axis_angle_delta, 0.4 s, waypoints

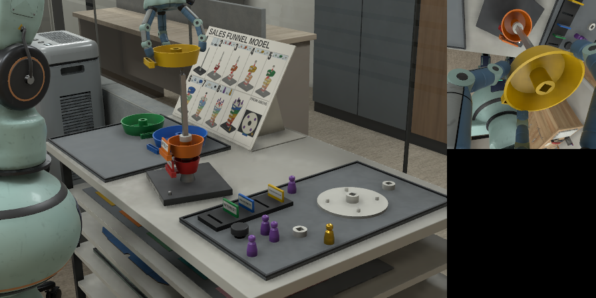R 358 79 1098, -5 -26 -96, -23 -94 27, 89, tips 0 -24 147, 62 33 146, -54 33 146. Base. Camera -327 -1188 1389, 51 79 -34, 83 -55 -3

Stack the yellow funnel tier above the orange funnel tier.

position: 1.0 -0.5 -2.2; rotation: 0.44 -0.78 -0.45 0.6; gripper: 7.4; thumb: 0.0 0.1 0.0; index: -0.7 -0.1 0.1; middle: 0.7 -0.2 0.0
base: 0.0 0.0 0.0
